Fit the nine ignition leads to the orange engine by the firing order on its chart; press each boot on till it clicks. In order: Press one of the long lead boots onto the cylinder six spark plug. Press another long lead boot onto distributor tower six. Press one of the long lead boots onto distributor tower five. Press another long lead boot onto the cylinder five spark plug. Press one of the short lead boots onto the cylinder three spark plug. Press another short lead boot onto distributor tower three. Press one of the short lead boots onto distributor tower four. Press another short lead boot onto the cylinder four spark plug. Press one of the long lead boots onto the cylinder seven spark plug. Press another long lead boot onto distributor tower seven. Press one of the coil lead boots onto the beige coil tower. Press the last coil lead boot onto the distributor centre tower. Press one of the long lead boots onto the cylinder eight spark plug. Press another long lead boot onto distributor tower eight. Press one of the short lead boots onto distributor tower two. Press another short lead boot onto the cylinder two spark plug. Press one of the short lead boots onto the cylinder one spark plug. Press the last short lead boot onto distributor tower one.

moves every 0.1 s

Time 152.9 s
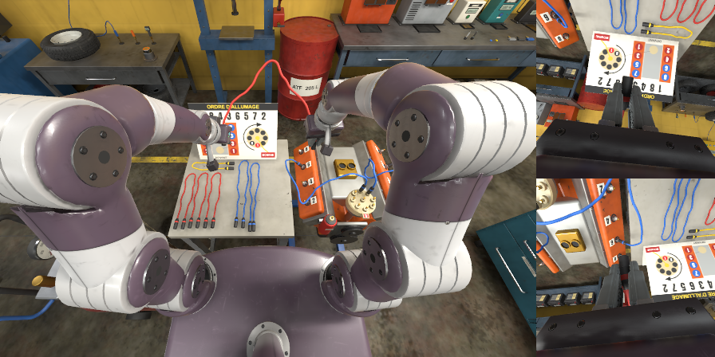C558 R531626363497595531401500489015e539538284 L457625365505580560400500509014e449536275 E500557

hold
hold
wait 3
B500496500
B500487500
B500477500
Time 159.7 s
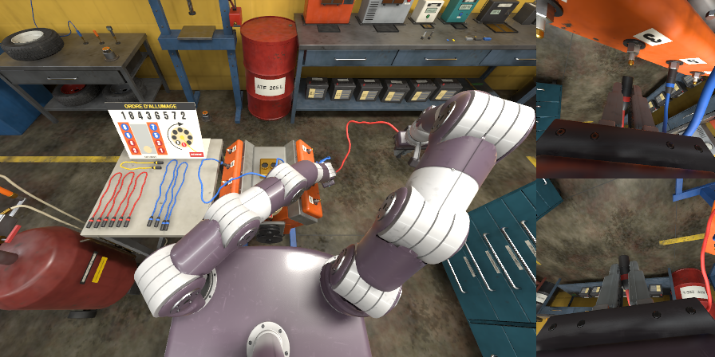C558 R617647371523592533403519513015e571556304 L560704378526585545464465587014e504612313 E500557

L499499500
R497498500
hold
R498498499
hold
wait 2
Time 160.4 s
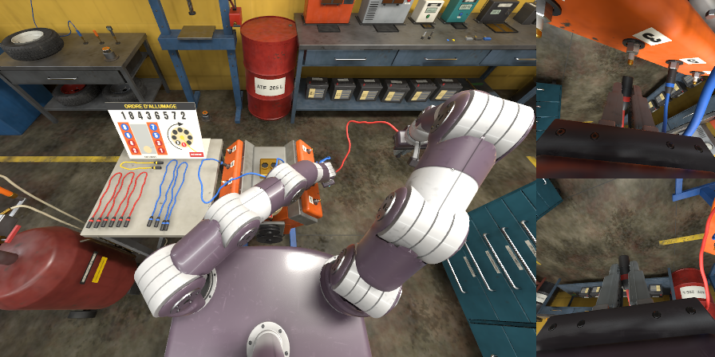C558 R616647371522592533403519513015e570556304 L560704378526585545464465587014e504612313 E500557

hold
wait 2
L495502498
L491505498501499501500
L491506498
L492505498
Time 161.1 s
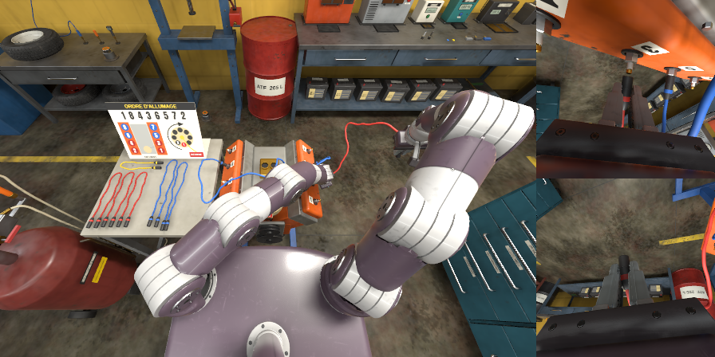C558 R616647371522592533403519513015e570556304 L557706378525585546464464586014e504613313 E500557

L493504498
L494503498
L495502498
hold
hold
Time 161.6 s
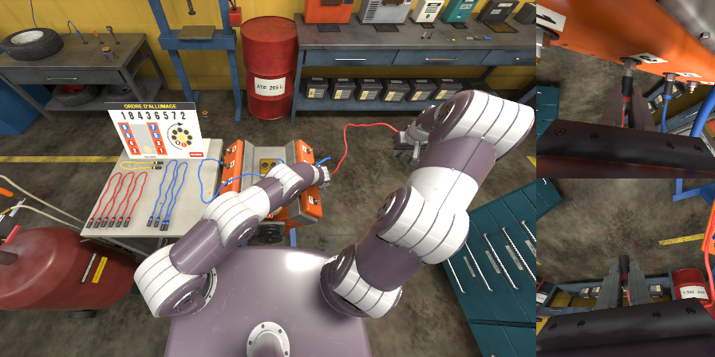C558 R616647371522592533403519513015e570556304 L556708378525585546464464586014e503613314 E500557

hold
hold
L495502498
L492505498
L489508498
L487510498499500501500
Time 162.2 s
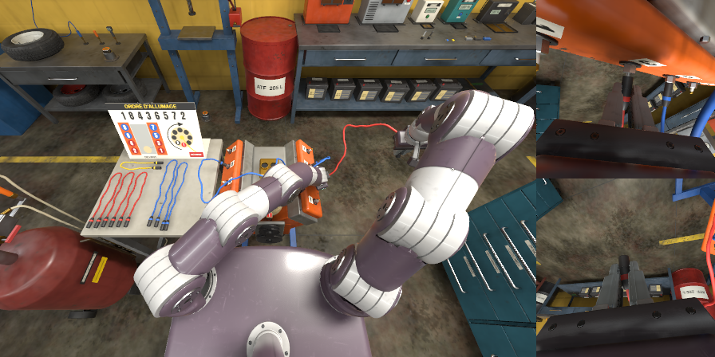C558 R616647372522592533403519513015e570556305 L554709378527584547464464586014e502614315 E500557

L488509498
L490508498
L496502498
L499498498
L500497498
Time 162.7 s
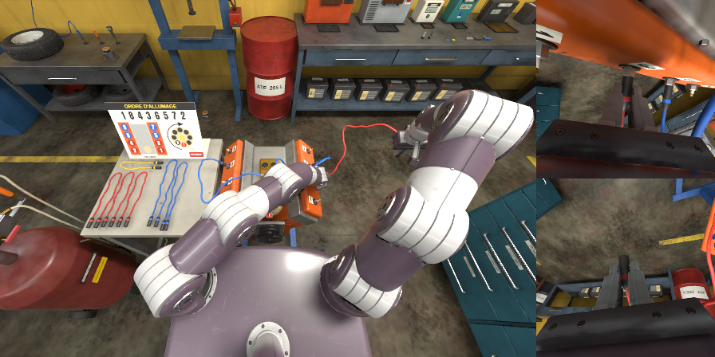C558 R616647372522592533403519513015e570556304 L554709378525585545465465587014e502614314 E500557

hold
hold
hold
hold
hold
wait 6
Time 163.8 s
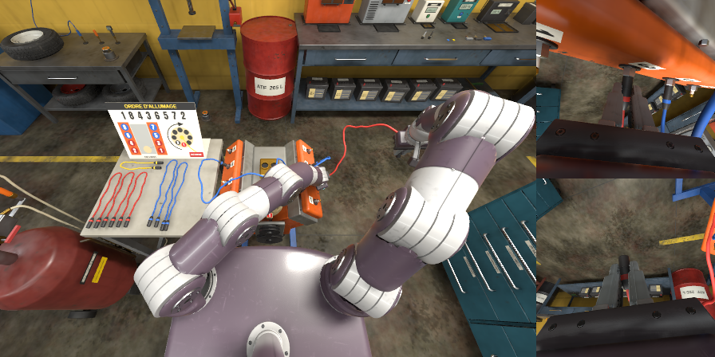C558 R616647371522592533403519513015e570556304 L554709378525586545465465586014e502614314 E500557

L499497498500500499518
hold
hold
R499499499 L498500498
L498497497
